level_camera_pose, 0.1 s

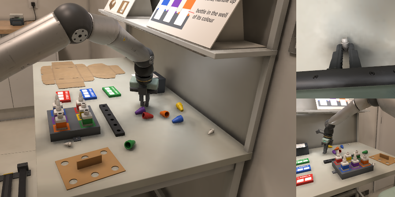R 6 450 1011, 5 96 27, 98 0 -18, 11. Base. Camera 465, 2 39 92, 100 -5 0
R502613503505596527598500482011 B500500500

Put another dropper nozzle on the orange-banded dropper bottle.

R502612503505596527598500482010
